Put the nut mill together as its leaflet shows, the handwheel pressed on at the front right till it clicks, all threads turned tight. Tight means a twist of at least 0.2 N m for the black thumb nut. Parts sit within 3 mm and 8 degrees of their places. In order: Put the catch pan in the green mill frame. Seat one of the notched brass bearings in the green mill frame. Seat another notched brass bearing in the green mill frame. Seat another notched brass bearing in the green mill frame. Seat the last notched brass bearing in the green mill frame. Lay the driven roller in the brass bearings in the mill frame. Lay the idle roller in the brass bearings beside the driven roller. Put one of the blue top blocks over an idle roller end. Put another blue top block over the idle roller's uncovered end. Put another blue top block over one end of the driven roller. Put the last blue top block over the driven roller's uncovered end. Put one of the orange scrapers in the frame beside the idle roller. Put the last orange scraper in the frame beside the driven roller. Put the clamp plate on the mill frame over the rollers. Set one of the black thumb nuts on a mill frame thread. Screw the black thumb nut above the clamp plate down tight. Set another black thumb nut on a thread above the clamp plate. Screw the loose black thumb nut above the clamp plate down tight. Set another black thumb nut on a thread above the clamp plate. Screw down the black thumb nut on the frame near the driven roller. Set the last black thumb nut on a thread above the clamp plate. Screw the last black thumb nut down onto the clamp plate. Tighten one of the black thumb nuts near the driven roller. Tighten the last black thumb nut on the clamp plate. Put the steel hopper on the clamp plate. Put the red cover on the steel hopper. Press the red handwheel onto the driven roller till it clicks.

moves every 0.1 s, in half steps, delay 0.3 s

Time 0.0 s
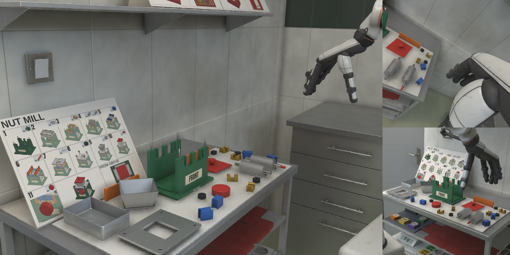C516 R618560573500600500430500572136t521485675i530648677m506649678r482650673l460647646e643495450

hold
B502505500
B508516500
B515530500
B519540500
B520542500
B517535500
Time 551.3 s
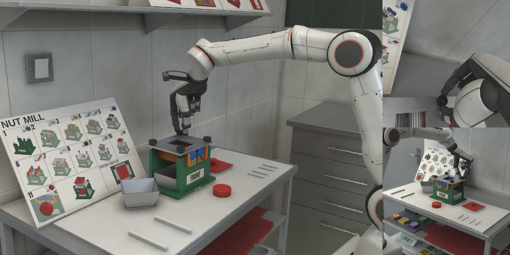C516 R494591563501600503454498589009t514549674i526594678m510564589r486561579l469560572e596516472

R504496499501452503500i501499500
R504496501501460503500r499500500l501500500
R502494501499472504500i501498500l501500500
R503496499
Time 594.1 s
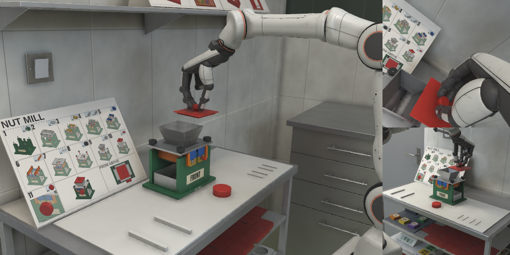C516 R502567553498600503421497562015t522548676i534583677m509585678r486560580l469560572e608512464

R495512490
hold
hold
hold
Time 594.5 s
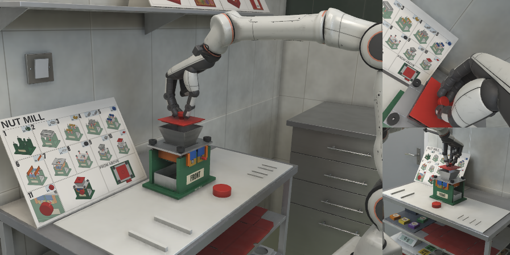C516 R494571542498600502421497561015t522548676i534583677m509585678r485561580l469560572e607512462

R503500499500498500500
R503502499
R502504501502498501500
R502504501503496499500
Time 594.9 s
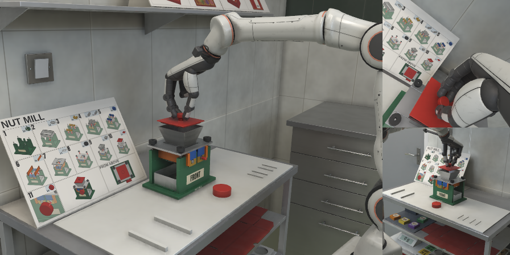C516 R494571542498600502420497561015t522548676i534583677m509585678r485561580l469560572e607512462

R503506499
R503508499502498501500
R503512499
R502512501
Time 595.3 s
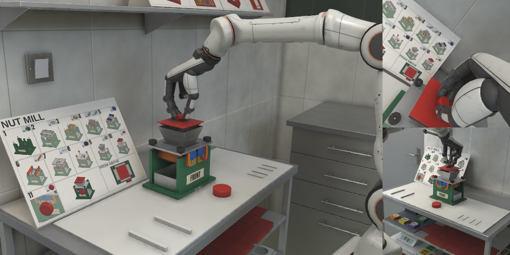C516 R494573542499600503419497559015t522548676i534583677m509585678r485561580l469560572e607512462

R503508499
hold
hold
hold
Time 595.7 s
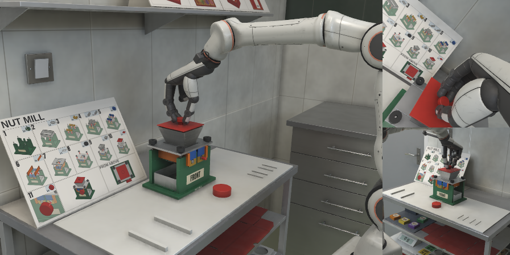C516 R494576542498600503419497558015t522548676i534583677m509585678r485561580l469560572e608512462

Rt500509498i499497499m500494498
Rt500501500i500499500m500499500
Rt500499500i500501500m500501500
Rt500499500i500502500m500502500
Rt500498500i500503500m500502500
Rt500498500i500503500m500503500
Rt500493499i500507500m500507499r500499502l501498504
Rr500497509l500498504
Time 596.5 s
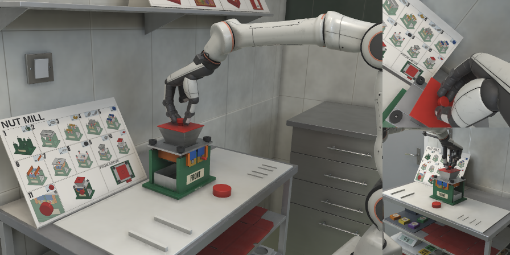C516 R494576542498600504419496558020t522545677i534586678m509587678r485561580l469560572e608512462

Rt500496500m500504500r500499507l501497508
Ri500502500r500499504l500499504
R502488501r500500503
R502468501r500500503l501500502
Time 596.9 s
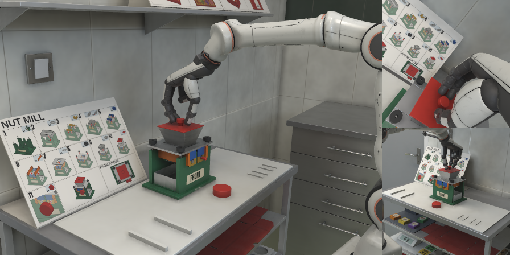C516 R494576542498600504419496558033t522539676i534592678m509594678r486558587l469557577e608512462

R504454499r500500503
R504452499r500500503l501500502
R503464499r500500503l500500502
R503484499l500500502
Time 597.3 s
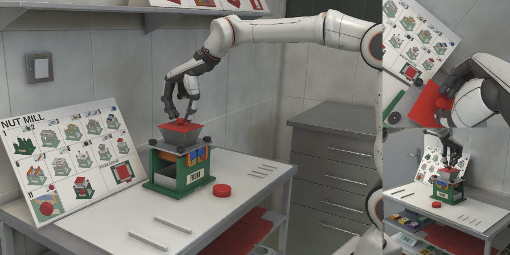C516 R494570542498600504419496558033t522539677i534593678m509594678r486558590l469557581e608512462

R503496499r500499502l500500502
Rl501499502
Rr500499501
B496499500
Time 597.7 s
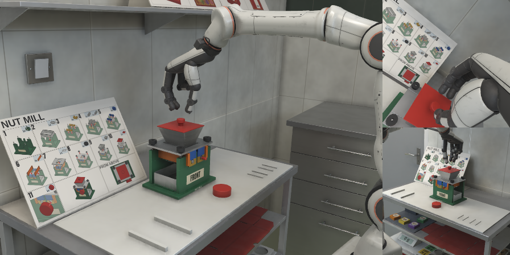C516 R494566542498600504419496558033t522539677i534593678m509594678r486558593l469557583e607512462

B483497500
B468495500
B457494500
B456493500
B462494500
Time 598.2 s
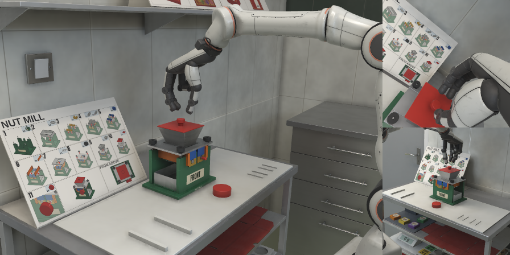C516 R497566540499600503419497558033t522539677i534593678m509594678r486557594l470556584e613512458

B477496500
hold
hold
hold
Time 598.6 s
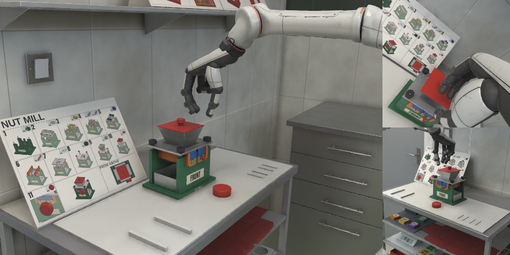C516 R512565528498600504419496558033t522539677i534593678m509594678r486557594l470556584e626512449

hold
hold
hold
hold
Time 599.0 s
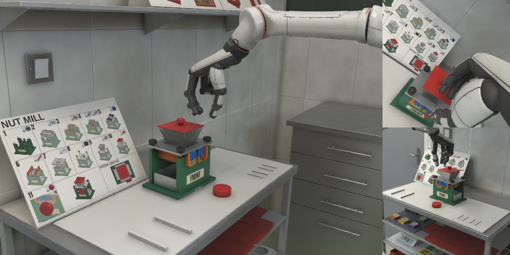C516 R512566529498600504419496558033t522539677i534593678m509594678r486557594l470556584e625512449

R513500498497510503500t500495500i500505501m500505500
R525508496496522505500t500489500i500511501m500511500
R540532495493538508500t500485500i500516500m500515500
R550560492490550509500t500487500i500513500m500512500
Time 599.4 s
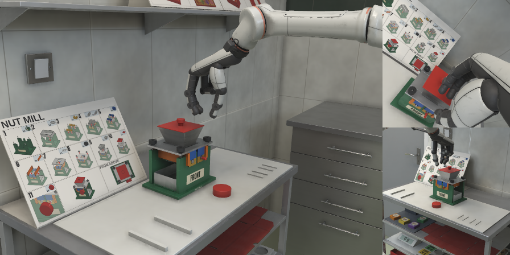C516 R513566528498600503420496560035t521538677i534594678m509595678r486557594l470556584e626512448

R556580493490554511500m500507500
R554586492490552511500
R540592495494538506500
R520594499497518501500
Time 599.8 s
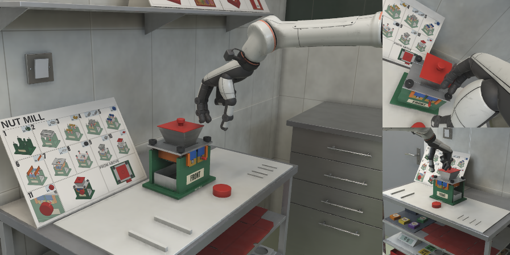C516 R522577527490599498445496583066t521523677i534610678m509610678r486557594l470556584e634510442

R507592498498506499500
R503586499
R502580501
R502580501
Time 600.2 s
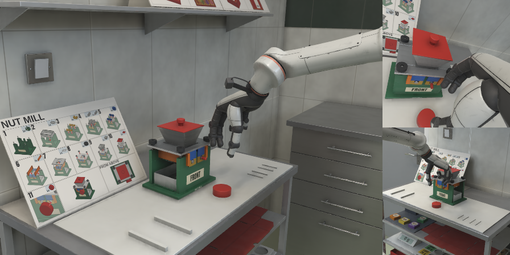C516 R527598526486599496461498592068t521522677i534611678m509611678r486557594l470556584e635510441

R502566501
R503550499
R503526499
hold
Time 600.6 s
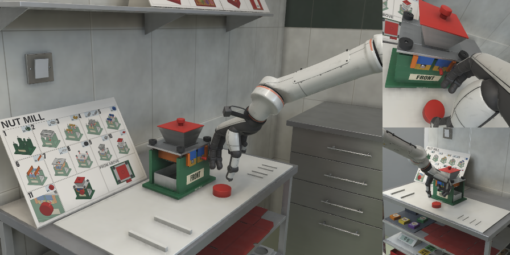C516 R527614526487599496461499592068t521522677i534611678m509611678r486557594l470556584e631511445

hold
hold
hold
R500500500
hold
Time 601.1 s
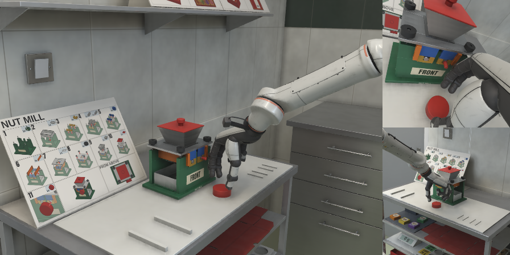C516 R527618526486599496461498592068t521522677i534611678m509611678r486557594l470556584e630511445

hold
R502498501
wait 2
R503512499
R505526498503500499500
R503536497
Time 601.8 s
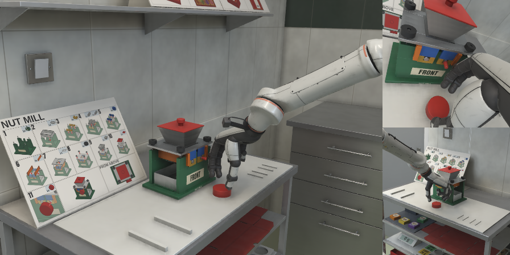C516 R527618526486599496461498592068t521522677i534611678m509611678r486557594l470556584e629511446

R503534499
R503522499
hold
hold
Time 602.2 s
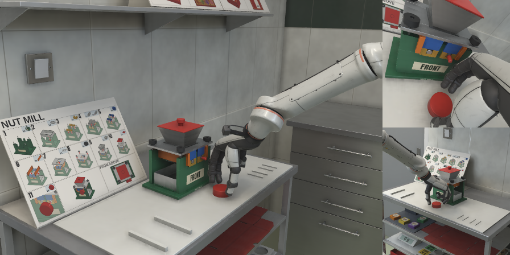C516 R527625526487599497461498592068t521522677i534611678m509611678r486557594l470556584e627512447

hold
Rt500506500i500497500m500497500
Rt500508500i500494500m500495500
Rm500495500
Rt500505500i500494500m500495500
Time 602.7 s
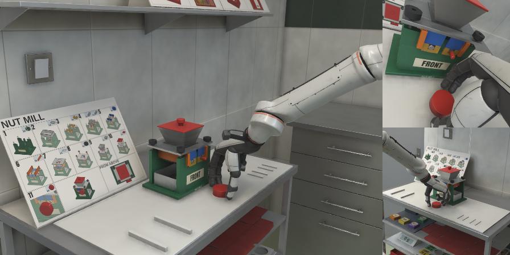C516 R527626526487599497461498592068t521522677i534611678m509611678r486557594l470556584e627512447

Rt500499500i500494500m500495500
Ri500494500m500494500
Rt500506499i499497499m500498499r500500499
Rt501521496i499494498m500495498r500501496l500500497
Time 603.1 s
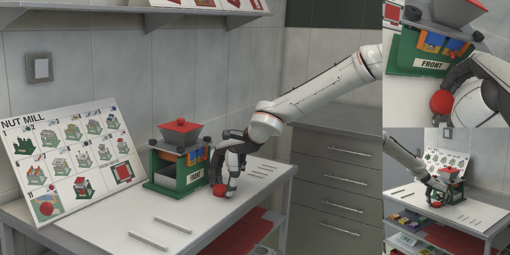C516 R527626526487599497461498592054t521529677i534604678m509605678r486557594l470556584e627512447

Rt503533492i498489497m500490496r500500496l501501496
Rt503532492i498486497m500487496r500500496
R502494501i498483496m499484495r500500496l501501496
R503474499501500503500r500500496
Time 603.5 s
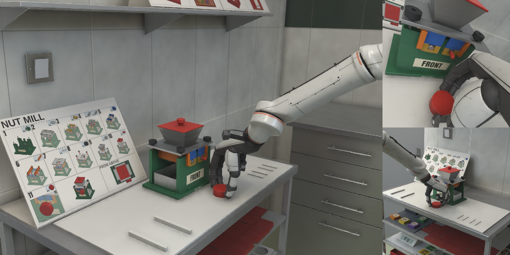C516 R527626526487599497461498592051t521531676i534602678m509603678r486558592l469556583e627512447

R503448499505496504500r500501496l501501497
R506422496514486507500i498484497r500501496l500501497
R507410492523476508500
R510418489528468504500t502531492r500501496l500501497
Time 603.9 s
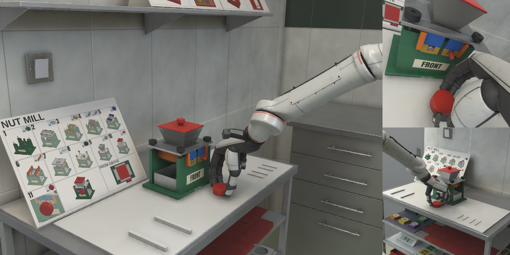C516 R527622526486599498461496592049t522532676i534602678m508603678r486557587l470557578e629511445

R509434488532464499500
R506452489534462495500r499501497l500501497
R506462489534462493500
R506470489532464493500r499502498
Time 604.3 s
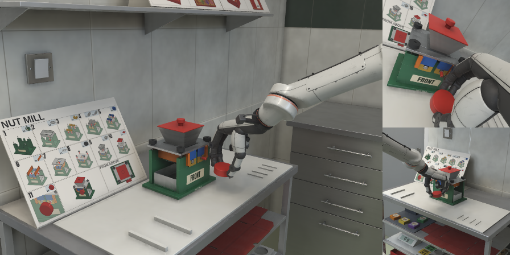C516 R528605525481597513444479580049t521532676i534602678m508603678r486559582l469558575e642510436

R506472489532466493500
R506478489533466491500
R506484489533466491500
R506486489536466490500
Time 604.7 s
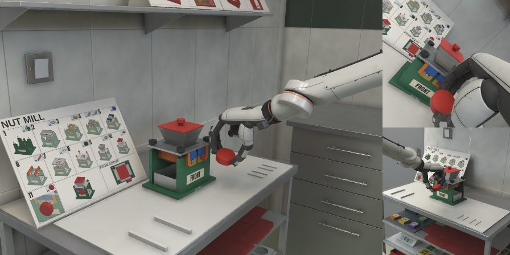C516 R529596524480593532424465554049t521532676i534602678m508603678r485560580l469559572e649511431

R505490491536468490500
R505492491536470490500
R505494493538470490500
R505498493538468488500
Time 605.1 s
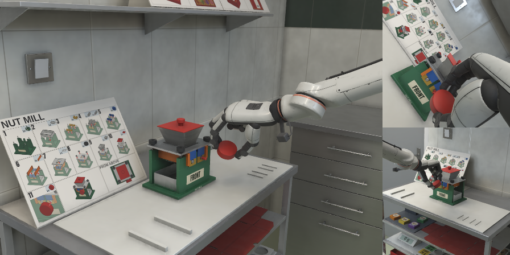C516 R530592523476583551410461522049t521532676i534602678m508603678r485560580l469559572e653512427

R505500493536470488500
R504502495536470488500
R504502495538470488500
R503506497539472486500
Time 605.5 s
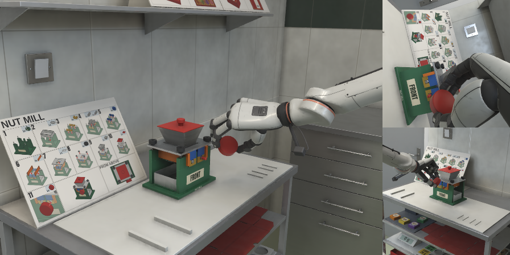C516 R531590522469568566406467489049t521532676i534602678m508603678r485560580l469559572e655513425

R503506499538472488500
R504510501538472488500
R503512503538470488500
R501516504538470488500
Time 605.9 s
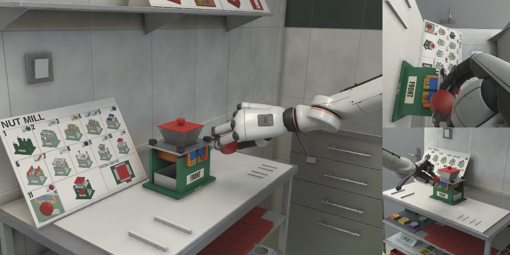C516 R531589521458550576409483461049t521532676i534602678m508603678r485560580l469559572e654513424

R498520506540470489500
R495524509538472490500
R491530514538470490500
R484544522535468491500
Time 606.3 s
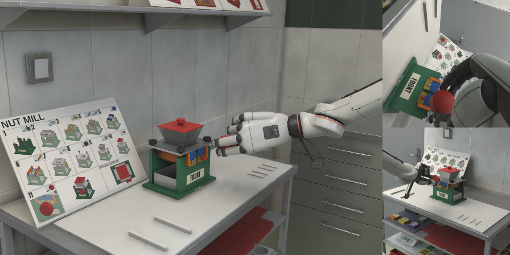C516 R530591522444531577420505440049t521532676i534602678m508603678r485560580l469559572e649512427

R475554529531468492500
R470554530517478493500
R474542525506488496500
R484522514
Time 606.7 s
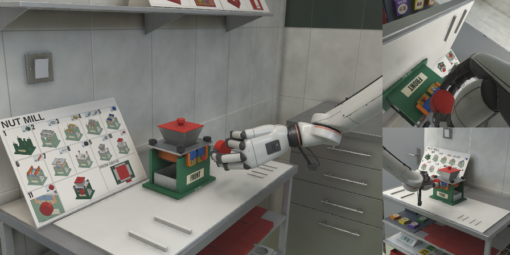C516 R526598524428515568437528427049t521532676i534602678m508603678r485560580l469559572e637510441

R497506503499500497500
hold
hold
hold
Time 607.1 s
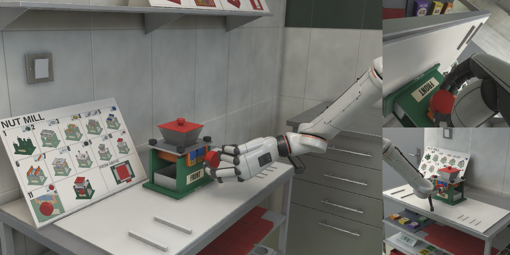C516 R521606529423513562445534424049t521532676i534602678m508603678r485560580l469559572e631511450

Rt501530492r500501499
R499498502499498502500
R496498505501496503500
R493500508
R490500509502498501500
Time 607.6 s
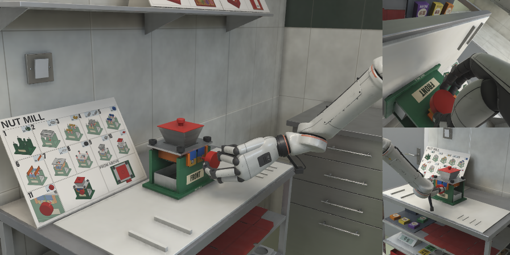C516 R521606528423514562445534424049t521532676i534602678m508603678r486561579l469559572e631511450

R490498509
R490498509
R492498505
R497498503
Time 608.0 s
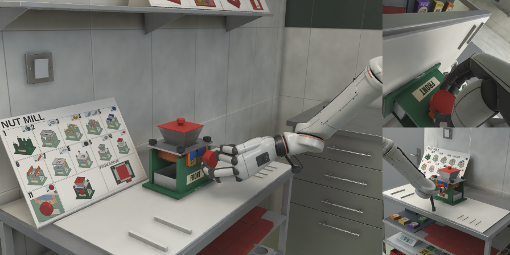C516 R519606530422512561446534423049t521532676i534602678m508603678r486561579l469559572e629512453

hold
hold
hold
R494498504
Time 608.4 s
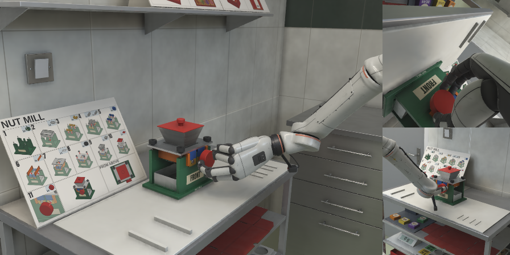C516 R518606531422512561446534423049t521532676i534602678m508603678r486561579l469559572e628512454

R488498509
R486498510
R491498507
R494498504
hold
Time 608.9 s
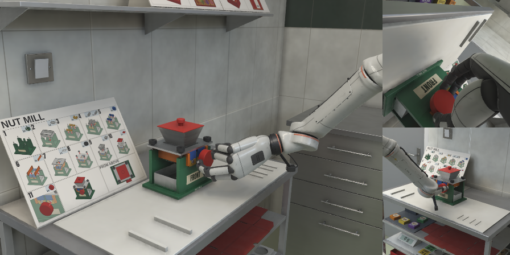C516 R516606533422512561446534423049t521532676i534602678m508603678r486561579l469559572e627513455

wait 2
R499496502
R505496498
R508498495
R511498493
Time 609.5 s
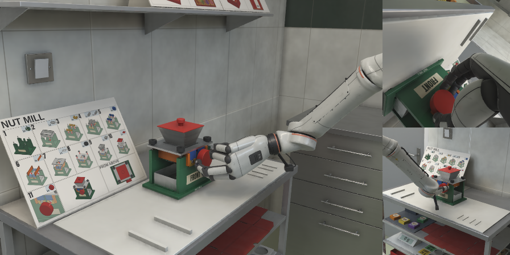C516 R516606533422513561446534423049t521532676i534601678m508603677r486561579l469559572e627513456

hold
R506498496
hold
hold
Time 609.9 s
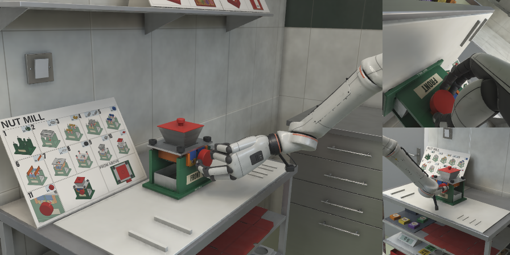C516 R516606532422512561446534423049t521532676i534602678m508603678r486561579l469559572e627513455

Rt501516497i499492498m500492498
Rt500501500i500499500m500499500
R506496496t500499500i500501500m500501500
Rt500499500i500502500m500502500
Rt500499500i500502500m500502500
Rt500498500i500502500m500502500
Rt500491500i500508500m500508500r500498505l501498504
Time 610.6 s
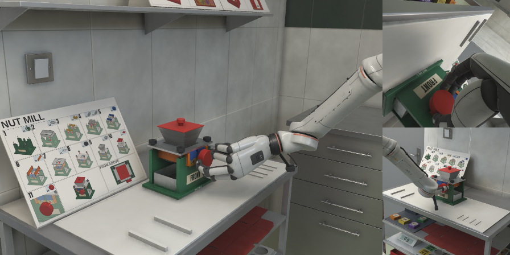C516 R517606532422512561446534423054t521529677i534604678m508605678r486561579l469559572e628512455

Rt500486500i499513500m500512500l500498505
Rt500489500i500510500m501509500r500498510l501498508
Ri500505500r500498507l501499506
Rr500500505l500500504
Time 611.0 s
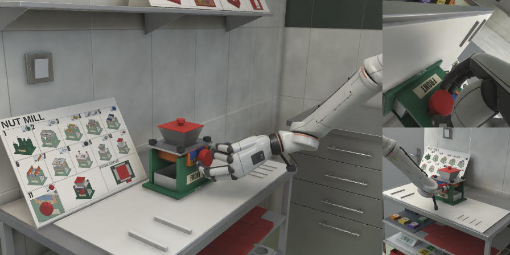C516 R517606532422512561446534423070t521521677i534612678m508613678r486559583l469557575e628512454

Rr500500503l500500502
Rr500500503l500500502
Rl501499503
R511498493r500499502
R526498482
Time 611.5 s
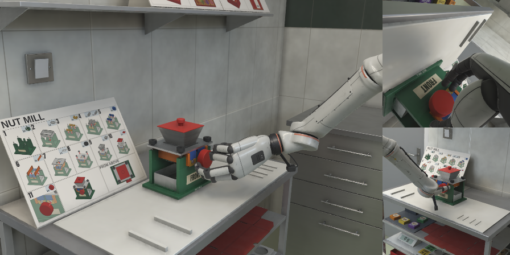C516 R517606532422512561446534423080t521516677i534617678m509617678r486558591l469557582e628512454

R541490468
R553474460
R552448463
R537422473
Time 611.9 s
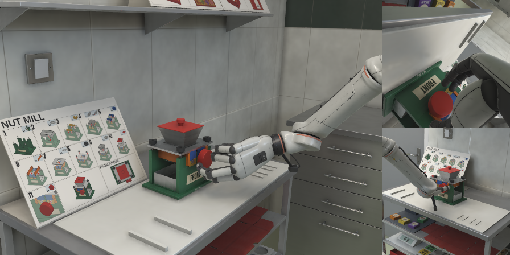C516 R520606529422513561446534423080t521516677i534617678m509617678r486557593l470556584e631511450

R523418485
R514432490
R508456495
R503480499
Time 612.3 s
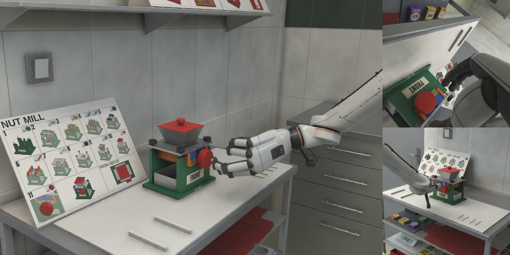C516 R530593522421512561446534423080t521516677i534617678m509617678r486557593l470556584e642510434

hold
hold
hold
hold
